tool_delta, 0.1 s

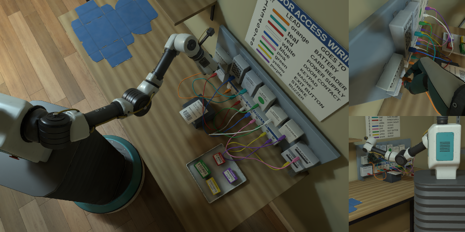R 139 1047 659, 33 81 48, 54 26 -80, 0, tips 9 40 123, 16 62 127, 7 45 63, -10 43 56, -22 42 51. Base. Camera 1216, -4 93 36, 100 5 0

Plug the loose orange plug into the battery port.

R500500500t505514495i502485495m500500500r500500500l501499501 B500500500
